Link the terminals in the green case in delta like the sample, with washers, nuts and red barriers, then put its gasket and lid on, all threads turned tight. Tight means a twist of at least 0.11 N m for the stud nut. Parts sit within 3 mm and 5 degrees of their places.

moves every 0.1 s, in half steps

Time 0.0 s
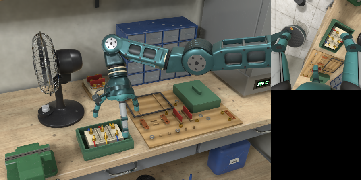C531 R488650454500600500473500596148t500416653i573542653m427542653e547593454

hold
R500494500
R500484500e500484500
R500474500e500474500
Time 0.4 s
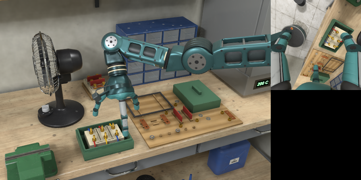C531 R488648454500600500473500596148t500416653i573542653m427542653e547592454

R500476500e500474500
Re500488500
hold
hold
hold
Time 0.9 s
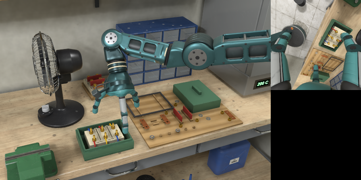C531 R488646454500600500473500596148t500416653i573542653m427542653e547588454

hold
hold
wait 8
R504504513502506500500t500504500i497498500m503498500
R507508532502512500500t500509500i492495500m508495500
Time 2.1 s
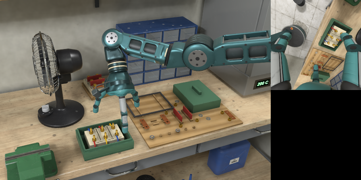C531 R488647455500600501475499597146t500419653i570541653m430541653e547589454

R516516562504524499500t500511500i490494500m510494500
R521518589509534497500t500510500i491495500m509495500
R535526610511544498500t500507500i491495500m509495500
R546528622511550498500t500505500i491495500m509495500
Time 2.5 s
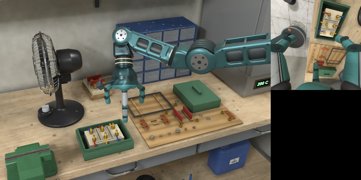C531 R494651474502600506501494600119t500431653i558534653m442534653e552596462

R557530624511554498500t500505500i491495500m509495500
R564526619511556498500t500506500i491495500m509495500
R574528613509556497500t500508500i491495500m509495500
R581526608509558497500t500508500i490494500m510494500
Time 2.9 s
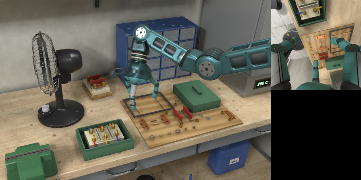C531 R508657498507599510539488591096t500439653i547527653m453527653e563607472

R589524603509558497500t500508500i490494500m510494500
R597524596506560499500t500508499i490494495m510494495
R604522589504562499500t500508500i490494490m510494490
R612520581504564501500t500509500i490494486m510494486
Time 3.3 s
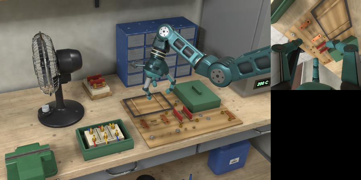C531 R528661518513599509574484565068t500450653i533519646m467519646e578618479

R617518572504564501500t500512495i490494489m510494489
R623518560504566501500t500512490i497498493m503498493
R627514551504568503500t500511486i497498497m503498497
R629512541503568505500t500511489i498499499m502499499
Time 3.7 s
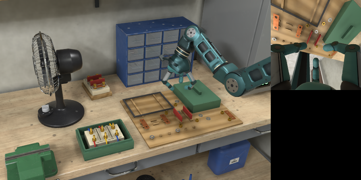C531 R554665530514599505596485523047t500465640i527515636m474515636e594629480

R629510529503568507500t500509498i494497498m506497498
R627508516503568507500t500496504i498499500m501499500
R625504506501568508500t500497500
R616500498500566510500t500500496
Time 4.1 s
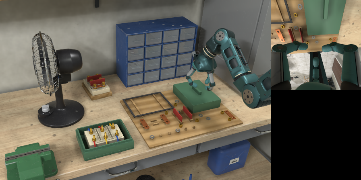C531 R580666532509600500597492475042t500467640i524514636m476514636e610638475

R603498492502560511500t500505496
R586498487503552509500t500501499i499499500m501499500
R568496486501542506500t500505497i491495495m509495495
R551496487501532504500t500502499i501500500m500500501
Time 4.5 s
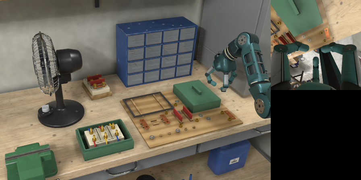C531 R596665530501600499582498443033t500472636i520511634m480512634e620644467

R532496491501522504500m498501501
R519498495502512502500
R509500497500506500500
hold
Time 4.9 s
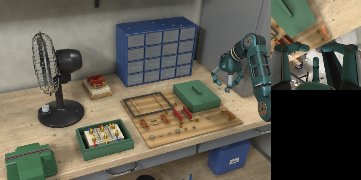C531 R600665529500600500577500436039t500472636i524514636m476514636e622645464

R500500500
hold
hold
hold
B500500503
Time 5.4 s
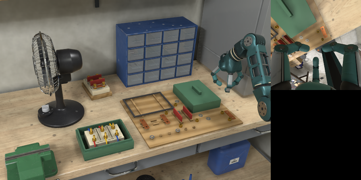C531 R600665529500600500577500436039t500472636i524514636m476514636e622645464

B500500511
B500500524
R498500500 B500500538
B500500550
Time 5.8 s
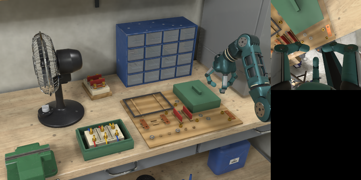C531 R591665526500600500582500443039t500472636i524514636m476514636e619645464

R496500499 B500500560
B500500569
B500500575
R500500498500498500500 B500500579
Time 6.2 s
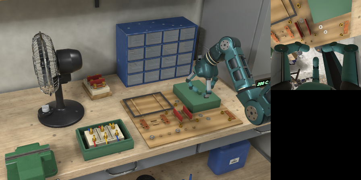C531 R569665516500600500592500460039t500472636i524514636m476514636e610645460

B500500581
B500500581
R500500500 B500500579
B500500573
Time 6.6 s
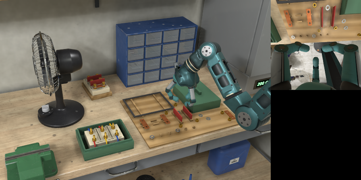C531 R548665498500600500598500483039t500472636i524514636m476514636e600645454

B500500566
B500500558
B500500548
B500500536
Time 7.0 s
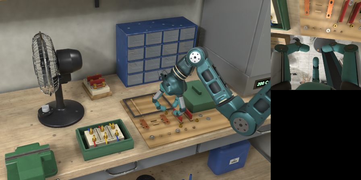C531 R536665484500600500600500498039t500472636i524514636m476514636e593645448

R502500502 B500500522
B501500509
R502500502500502500500 B509500501
R502500502 B523500499
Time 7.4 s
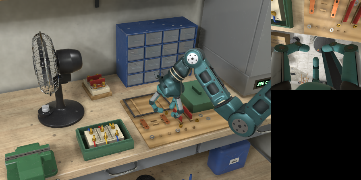C531 R533664482500600500600500500039t500472636i524514636m476514636e591645447

B540500499
B552500499
B558500499
B555500499
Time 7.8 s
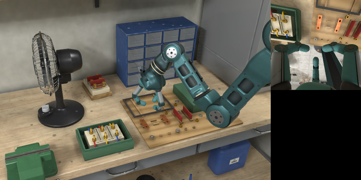C531 R515665495500600500600500500039t500472636i524514636m476514636e576645457

B547500500
B534500500
B517500500
hold
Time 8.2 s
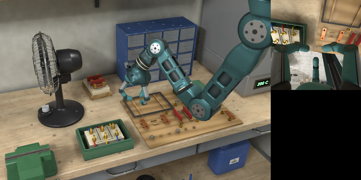C531 R505665503501600500600499500039t500472636i524514636m476514636e563645466

hold
hold
hold
R495502503
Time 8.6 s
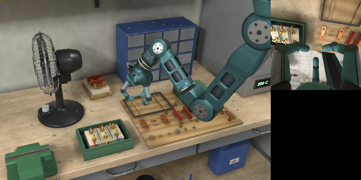C531 R506665502500600500600500500039t500472636i524514636m476514636e564645466

hold
hold
hold
hold
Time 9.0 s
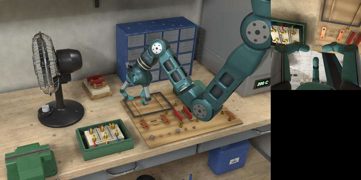C531 R506665502500600500600500500039t500472636i524514636m476514636e563645466

hold
hold
hold
hold
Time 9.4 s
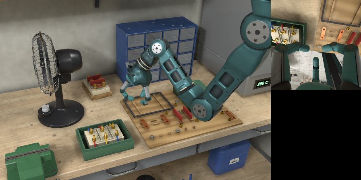C531 R505665502500600500600500500039t500472636i524514636m476514636e563645466

hold
hold
hold
R503512505500494500500
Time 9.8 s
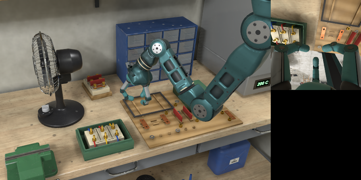C531 R506665502500600500600500500039t500472636i524514636m476514636e563645466

R510528510500488500500
R523554520500478500500
R530574526500468500500
R534588528500464500500
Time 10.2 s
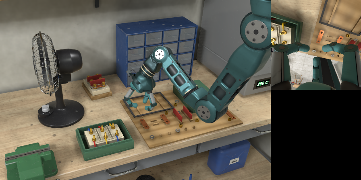C531 R510677506501600500598499518039t500472636i524514636m476514636e568646465

R530586528500466502500
R523574520500470502500
R514560513502478500500
R505542505502488500500
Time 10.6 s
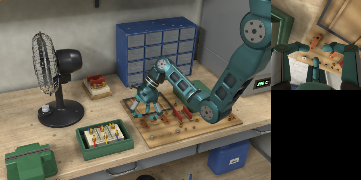C531 R515692510500600500593500536039t500472636i524514636m476514636e571647465

R502526502
R500512500
R500504500500500500500
hold
hold
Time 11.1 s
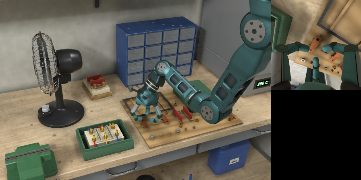C531 R515694510500600500593500537039t500472636i524514636m476514636e571647465

hold
R498504502
R498510502
R498514502
R498516502
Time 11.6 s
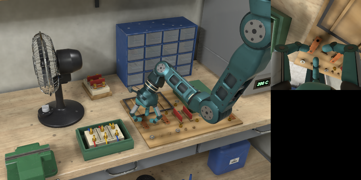C531 R514696510500600500593500537039t500472636i524514636m476514636e571647465

R498518502
R500518500
R500518500
R502518500
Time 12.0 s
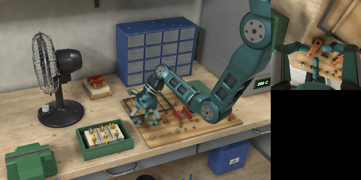C531 R514699510500600500593500537039t500472636i524514636m476514636e571647465

R500512500
hold
hold
Rt500503500i498499500m502499500
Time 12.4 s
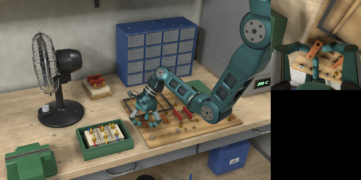C531 R514701510500600500593500537039t500472636i524514636m476514636e571647465

Rt500505500i496498500m504498500
Rt500505500
Ri496498500m504498500
Rt500503500i496498500m504498500
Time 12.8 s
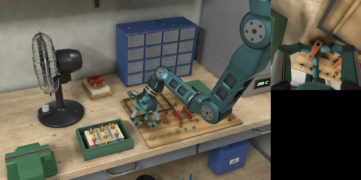C531 R514701510500600500593500537029t500478636i520512636m480511636e571647465

Ri496498500m504498500
Rt500503500i496498500m504498500
Rt500499500i496498500m499500500
Ri495497500
Rt500501499i499499499m501499499
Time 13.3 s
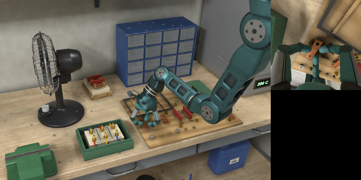C531 R514701510500600500593500537025t500477637i516509637m482510637e571647465

Rt500504498i498499498m505497498
hold
hold
R500496500m502499499
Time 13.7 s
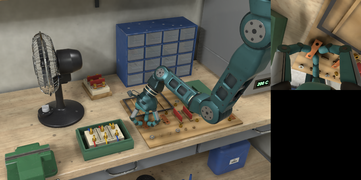C531 R514701510500600500593500537022t500477637i515509636m485509636e571647465

R500490500m501499499
R500482500i499498499
R500480500
R500480500i499498499m501499499
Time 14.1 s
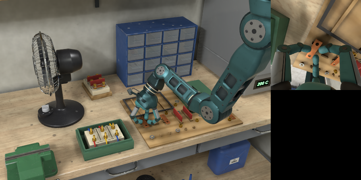C531 R514698510500600500593500537022t500477637i515509636m485509636e571647465

R500484500i500498499m501498499
Ri500498499m500498499
R500498500t500505497i500498499m500498499
Ri500498500m500498500
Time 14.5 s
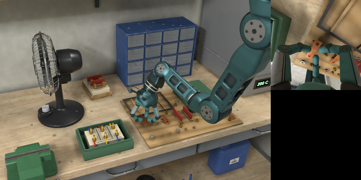C531 R514696510500600500593500537022t500477637i515509636m485509635e571647465

Ri500498500m500498500
Ri500498500m500498500
Ri500498499m500498500
Ri500498499m500498500
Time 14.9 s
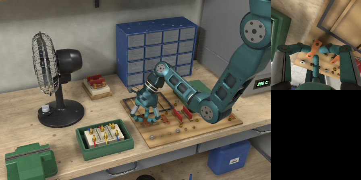C531 R514696510500600500593500537022t500477637i515509636m485509636e571647465

Ri500498500m500498500
R500498500i500498500m500498500
R500486500i500498500m500498500
R498472498t500504498i498499498m502499498
